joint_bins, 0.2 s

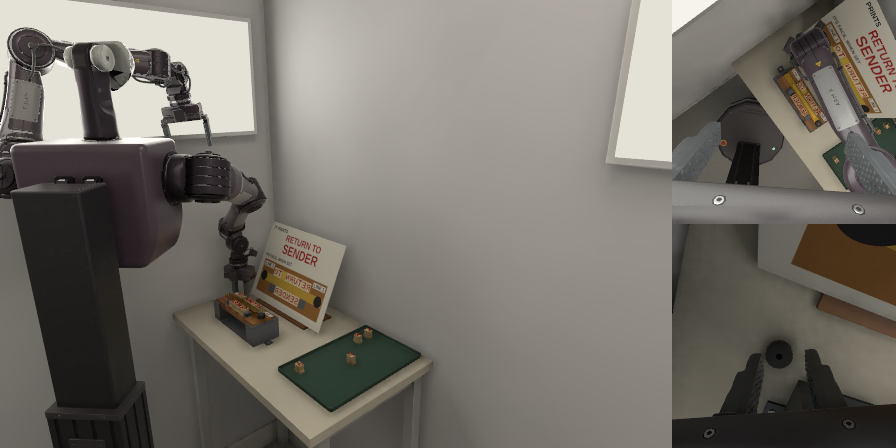R joints 73 6 -119 39 -57 11 -29, 578 -130 36, 0 -1 -100, -33 -94 1, 36. L joints 165 0 -130 88 -39 68 -164, 452 -42 613, 13 -9 -99, 9 -99 10, 110. Torso joints 870. Base. Camera -885 -577 738, 96 6 -28, 6 -100 -1

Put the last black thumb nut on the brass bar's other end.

127 125 127 123 129 131 126 84 128 128 128 128 128 128 128 255 128 128 128 128
